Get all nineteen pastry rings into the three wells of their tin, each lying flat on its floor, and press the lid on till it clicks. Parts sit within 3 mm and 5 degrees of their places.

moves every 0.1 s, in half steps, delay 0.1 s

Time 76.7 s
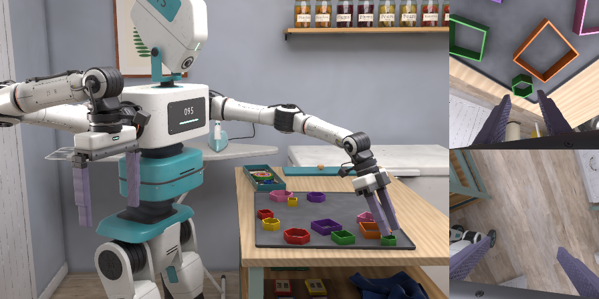C512 R439585481500600500450500413128e374531514 L615632567532589469570500572051e551561649

L500512500
L502506501
hold
L498500499
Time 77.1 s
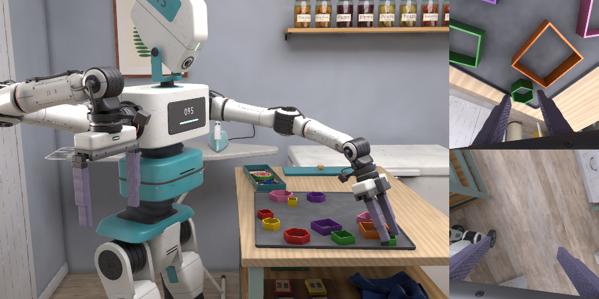C512 R439585481500600500450500413128e374531514 L616634567532589468570500571046e551562650

hold
hold
L502500501500500500496
hold
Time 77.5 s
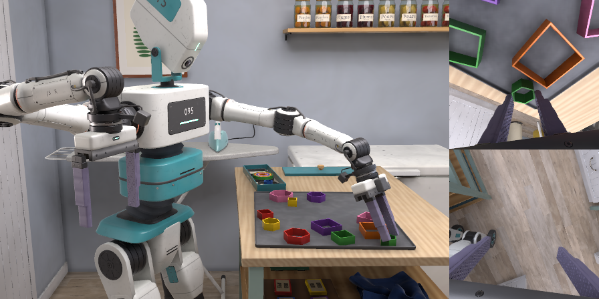C512 R439585481500600500450500413128e374531514 L616634567532589468570500571041e551562650

hold
hold
L498482499
L498462503
L491438521502504501500
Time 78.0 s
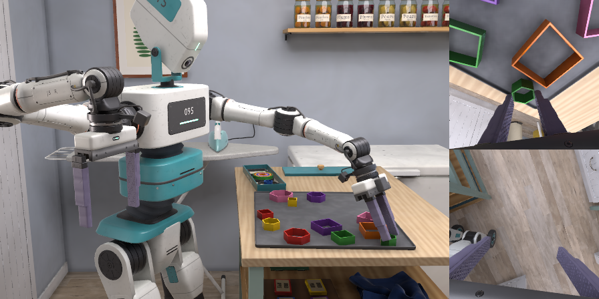C512 R439585481500600500450500413128e374531514 L615632567533589468570500571041e552560651

L478428541502508501500
L462446573500520500500
L449478601499532502500e522478643
L442496612501544503500e505490651
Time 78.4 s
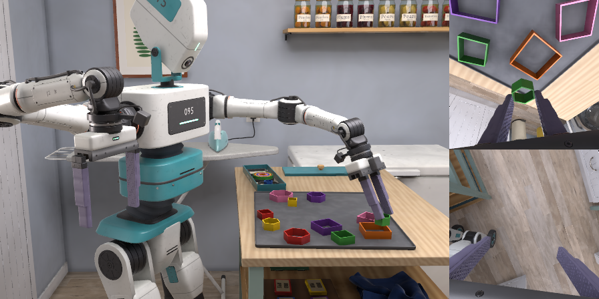C512 R439585481500600500450500413128e374531514 L610619579530589465577499564041e557553675

L438500615501554503500
L436500614501558503500
L435500615501560503500
L434502617502560501500
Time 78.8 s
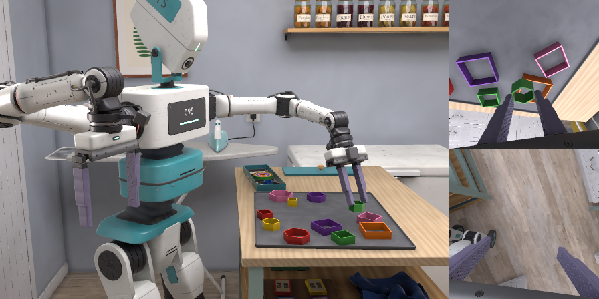C512 R439585481500600500450500413128e374532514 L596619604514589456596499529041e553554704

L436504618502560501500
L436502618501560503500
L435502620501560503500
L436502621502560501500
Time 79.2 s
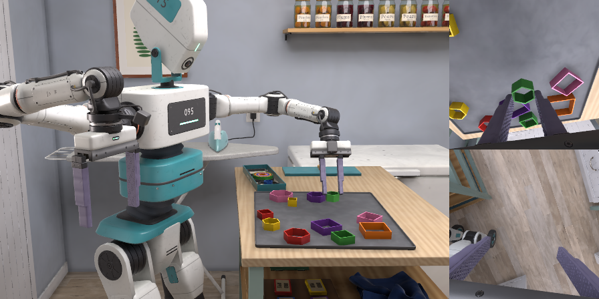C512 R439585481500600500450500413128e374532514 L581619633491589455598499480041e542556724

L436500621502560501500
L435500622501560503500
L437502623501560503500
L439502625502560501500
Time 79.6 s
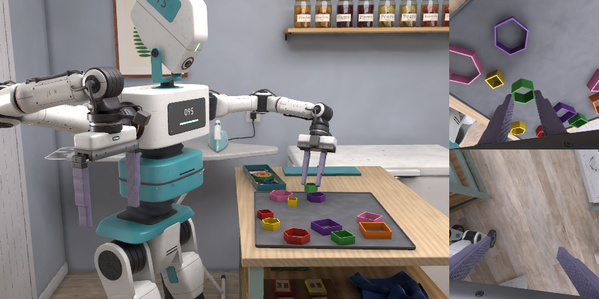C512 R439585481500600500450500413128e374532514 L569619656475589462583499444041e531554736

L437502626502560501500
L437500626502560501500
L440500626502560501500
L442500627501558503500
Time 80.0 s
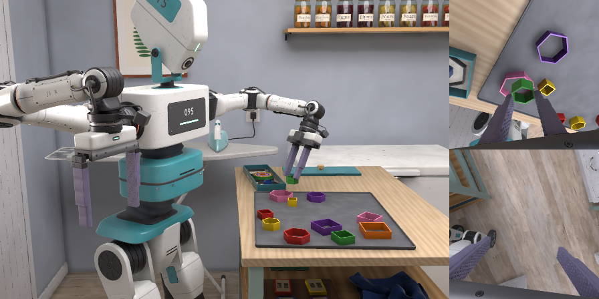C512 R439585481500600500450500413128e374532514 L556619684462589476551499414041e520552745

L442502627501554503500
L445510619502542501500e437490531
L450518606502530501500e438492526
L468526572502516501500e459496516
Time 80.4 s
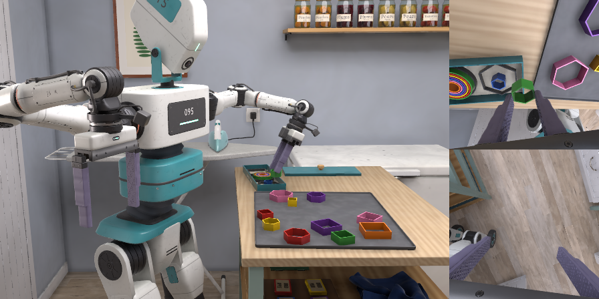C512 R439585481500600500450500413128e374532514 L544620710456589491518499402041e506550751

L483530537502506501500
L496520514
L498506506
hold
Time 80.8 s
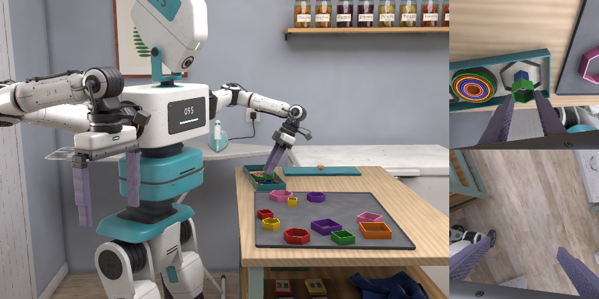C512 R439585481500600500450500413128e374531514 L540625718455589494513500401041e504549752

hold
L499508497
L499518497
L498526499
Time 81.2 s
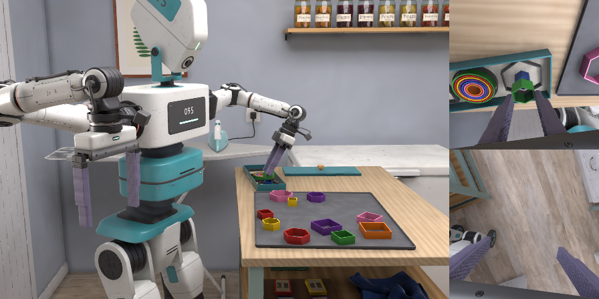C512 R439585481500600500450500413128e374531514 L540626717455589494514500401041e504549752

L499532502
L500532500
L501528498498500499510
L500518500500500500506
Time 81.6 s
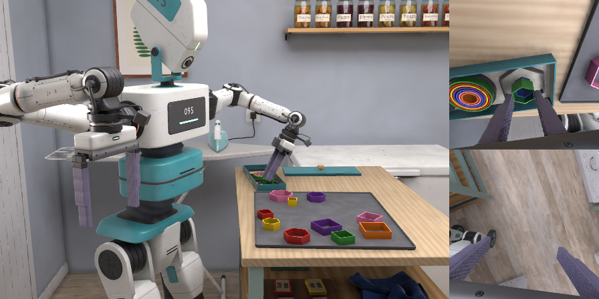C512 R439585481500600500450500413128e374531514 L540633717455589494514500401041e506550751

hold
L500502500501500498500
hold
hold
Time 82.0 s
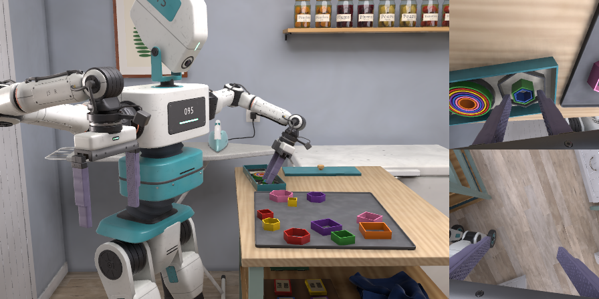C512 R439585481500600500450500413128e374531514 L540635717455589494514500401047e506549751

hold
hold
L500484500
L500464496
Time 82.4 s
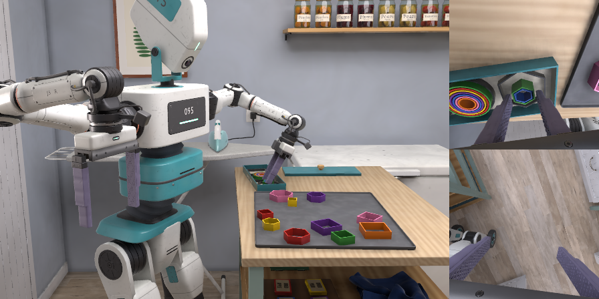C512 R439585481500600500450500413128e374531514 L540633717455589494514500401047e505549752

L497444475500502500500
L496436447500504500500
L495456416499510502500
L493480389499514502513
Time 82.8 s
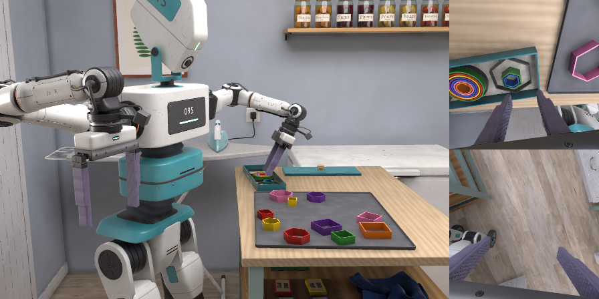C512 R439585481500600500450500413128e374531514 L539622706455589496510500400047e508550751

L491494378500516500500
L491500378500516500500
L491502378499518502500
L492500376499518502500
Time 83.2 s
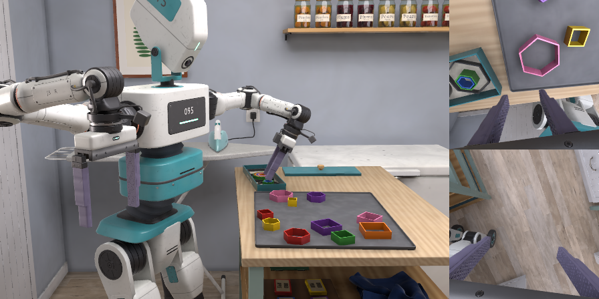C512 R439585481500600500450500413128e374531514 L537621676455589503495501400060e526553740

L494500377497516501500e591512418
L493500379497516501500
L493500379498516499500
L491500378500518500500
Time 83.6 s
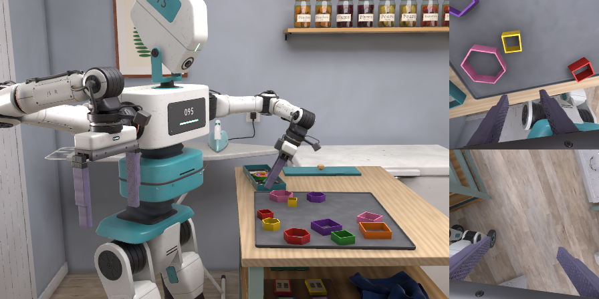C512 R439585481500600500450500413128e374532514 L535621653455589508483501401060e545556719

L494500377498518499500
L494500377497518501500
L493502379497516501500
L493504379498516499500
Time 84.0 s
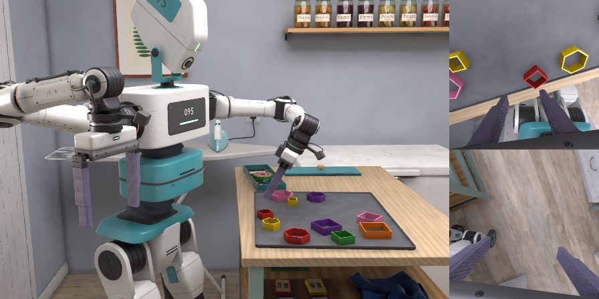C512 R439585481500600500450500413128e374532514 L533621625456589514470500405060e556559691

L495512387498514499500e508502374
L496522400498510499500
L499530435
L501532469
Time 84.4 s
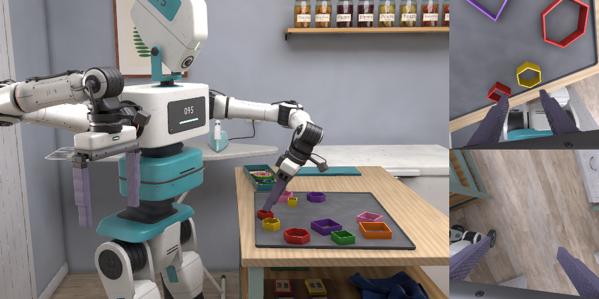C512 R439585481500600500450500413128e374531514 L532625605458589518462501407060e556561667

L503520492
hold
hold
hold
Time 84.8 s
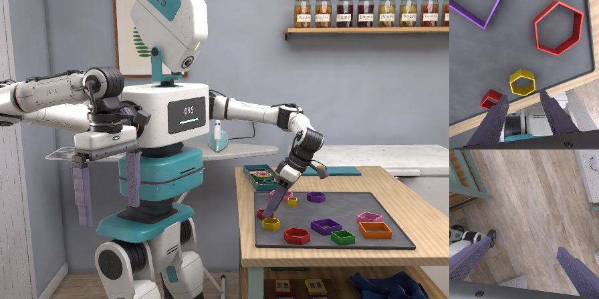C512 R439585481500600500450500413128e374531514 L532628604458589517463500407060e556562667

L501516498
L499530497
L500532500
L502522501500500500487
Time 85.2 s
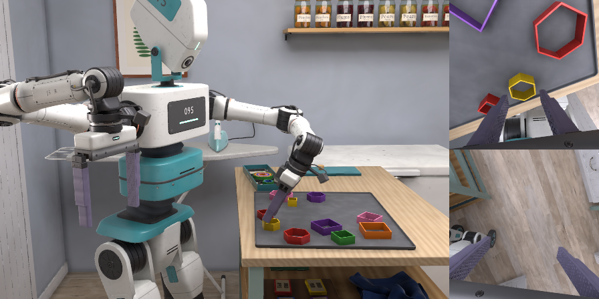C512 R439585481500600500450500413128e374531514 L532633603458589517463500407060e555564666

L500512500
L498506499
hold
hold
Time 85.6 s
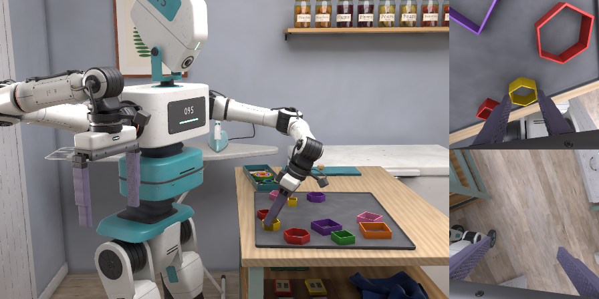C512 R439585481500600500450500413128e374531514 L532634603458589517463500407050e555565666

hold
L500500500500500500496
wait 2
L500484500
L500464504
L501440520
L505428544500498500500
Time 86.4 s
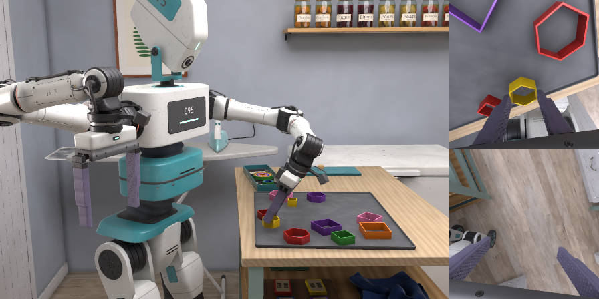C512 R439585481500600500450500413128e374531514 L532627605458589517463500407050e556562669

L506446580500492500500
L507474611502486501500
L506492623501484503500
L508498624501484503500e473490635
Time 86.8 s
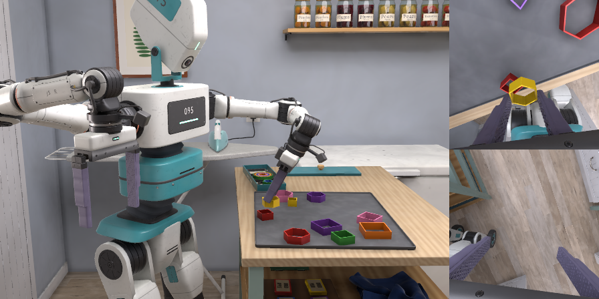C512 R439585481500600500450500413128e374531514 L533619623457590513470500405050e555558693

L508502624502482501500e460488629
L507502626502482501500e447490623
L507500626502482501500
L507500626502482501500
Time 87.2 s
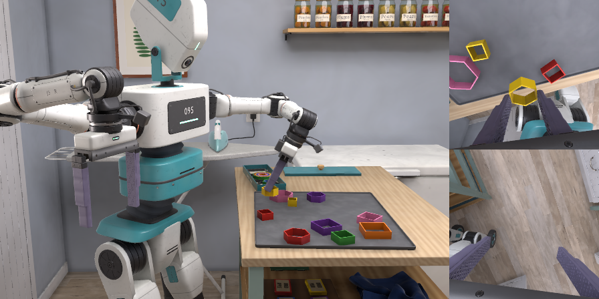C512 R439585481500600500450500413128e374531514 L535619650456589507483499401050e544556722

L510502625502484501500
L510502625502484501500
L508500624503482499500
L508500624503482499500
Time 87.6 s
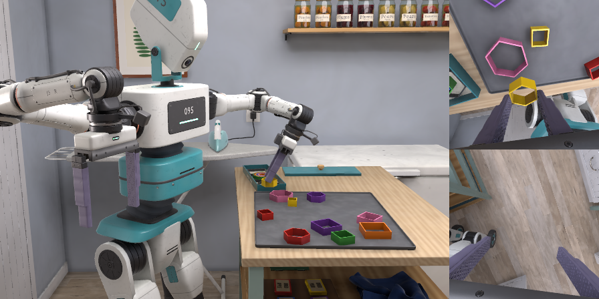C512 R439585481500600500450500413128e374531514 L537619678455589500497499400050e524552742

L509500622502484501500
L509502622502484501500e425494539
L509510615503486499500
L508520603503490499500
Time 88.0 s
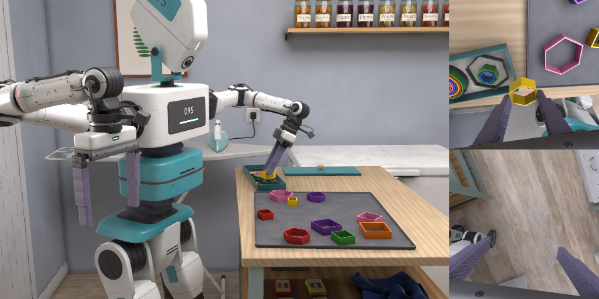C512 R439585481500600500450500413128e374532514 L539620705455589495510499401050e507550751

L506526568
L504528534
L502518511
hold
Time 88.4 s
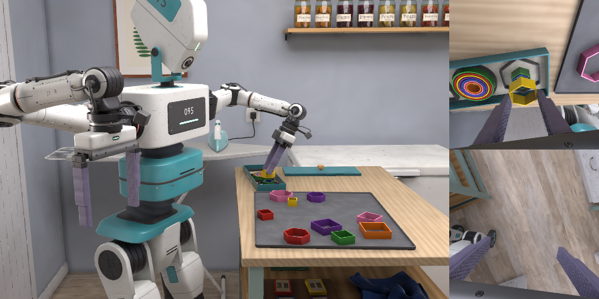C512 R439585481500600500450500413128e374532514 L540625718455589494513500401050e504549752

hold
L501508498
L501518498
L500526500
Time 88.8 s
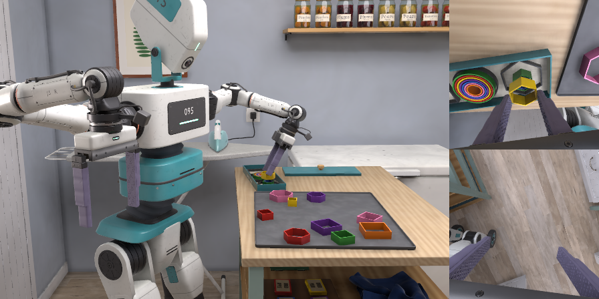C512 R439585481500600500450500413128e374532514 L540626718455589495513501401050e504549752

L500532500
L500532500
L500528500498500499510
L501516498498500499506
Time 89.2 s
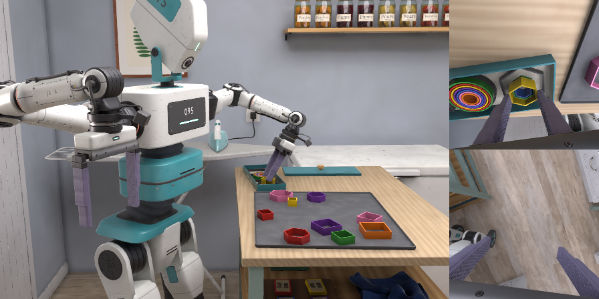C512 R439585481500600500450500413128e374532514 L540633718455589494513501401050e506549751

hold
L500502500
hold
hold
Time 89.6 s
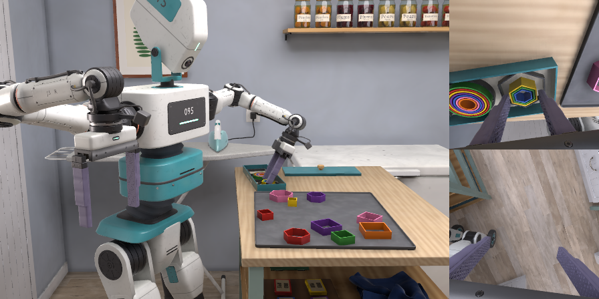C512 R439585481500600500450500413128e374532514 L540634717455589494513500401056e506549751

hold
hold
L500484500
L502466497500498500500
L516446479500492500500
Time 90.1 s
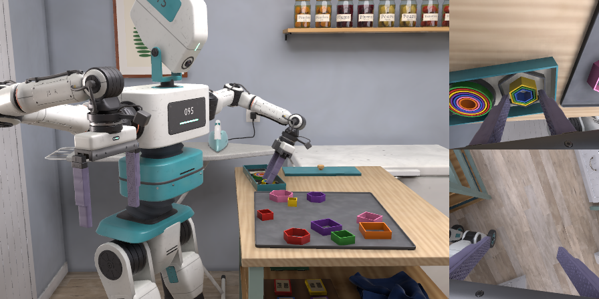C512 R439585481500600500450500413128e374532514 L540632718455589494513500401056e505549752

L533436460500484500500
L557454434500472500500
L575480413502462501514
L585496402499458502500
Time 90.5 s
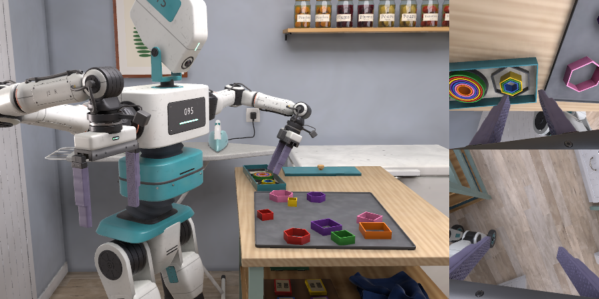C512 R439585481500600500450500413128e374532514 L550621707457589487529500404056e515551748

L585500402499456502500
L584500404500456500500
L584504404499458497500
L579514411499462497500e554506457
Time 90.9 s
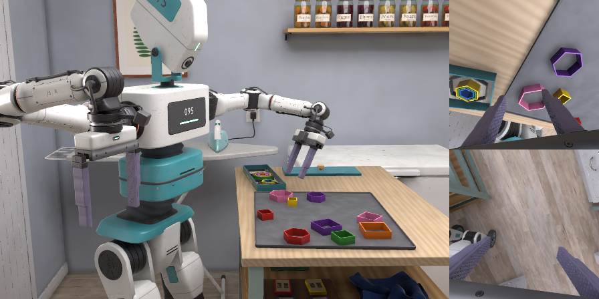C512 R439585481500600500450500413128e374532514 L568621685463589474559501419070e530554738

L568524425501468498500e547502457
L546528451499480497500
L521530478498490499500
L508518495
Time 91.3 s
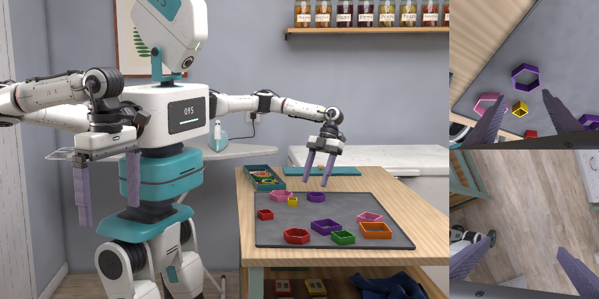C512 R439585481500600500450500413128e374531514 L580626671469589467573501432070e537556730

hold
hold
hold
L499516502
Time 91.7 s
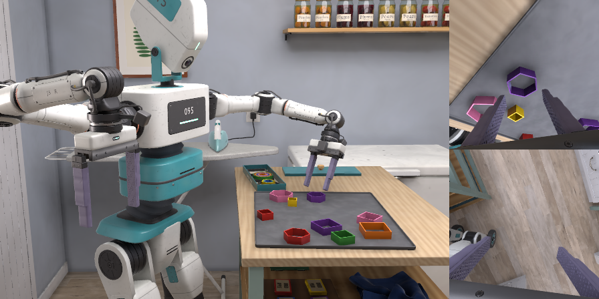C512 R439585481500600500450500413128e374531514 L581628670469589466574500433070e537556730

L499532502
L500532500
L500522500500500500486
L500512500
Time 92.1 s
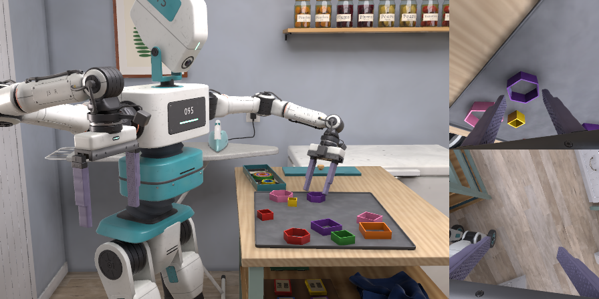C512 R439585481500600500450500413128e374531514 L581633671469589466574500433070e538557730

L500506500
hold
hold
hold
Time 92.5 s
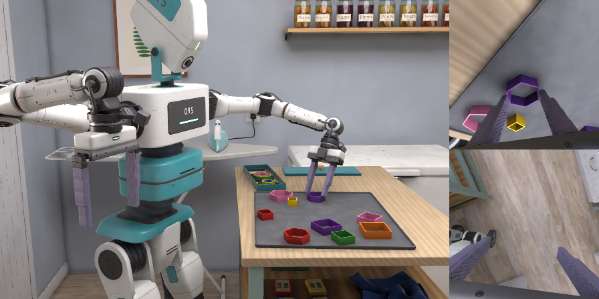C512 R439585481500600500450500413128e374531514 L581634671469589466574500433059e538557729

L500500500500500500496
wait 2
L500486500
L498466503500502500500
L486440515500506500500
L470426531500512500500
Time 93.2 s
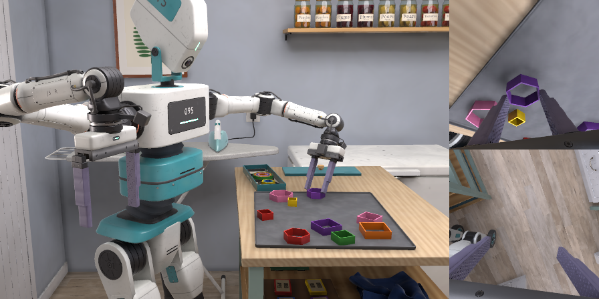C512 R439585481500600500450500413128e374531514 L580627672469589467573500431059e536556731

L445444560500526500500
L424474584502538501500
L414492597501544503500
L412500600501546503500
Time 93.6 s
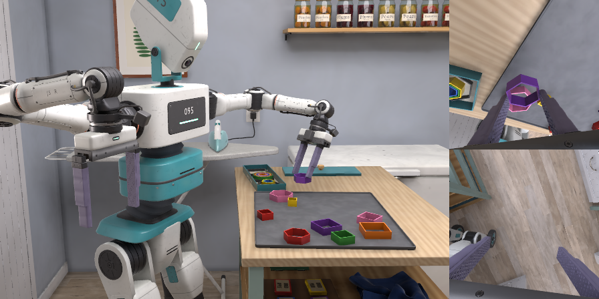C512 R439585481500600500450500413128e374531514 L565619689462590476553500415059e525553741

L414502599501546503500
L415502598499544502500e432492539
L419510593499540502500e429496535
L429520580502534501500
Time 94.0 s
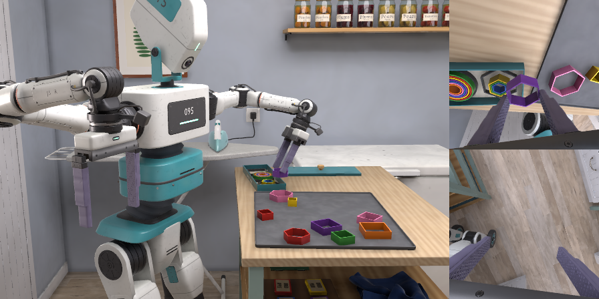C512 R439585481500600500450500413128e374532514 L547620710456589489523499403059e509551750

L454526553502522501500
L478528526
L495518508502502501500
hold
